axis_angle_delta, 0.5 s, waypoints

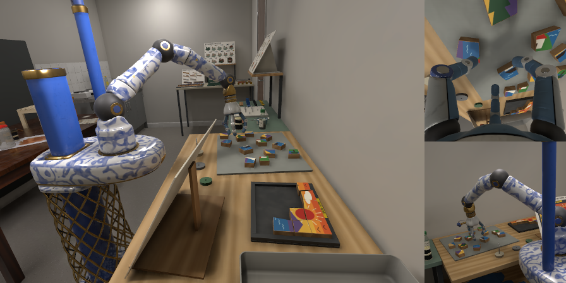R 542 259 90, 13 -18 -98, 79 -57 21, 69, tips 0 -43 147, 36 21 147, -37 21 146. Base. Camera 530 -818 448, -10 93 -35, 99 8 -6

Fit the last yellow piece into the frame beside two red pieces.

position: -6.5 11.9 -2.2; rotation: -0.40 0.74 0.54 12.3; gripper: 6.9; thumb: 0.0 0.0 0.0; index: 0.0 0.0 0.0; middle: 0.0 0.0 0.0
base: 0.0 0.0 0.0
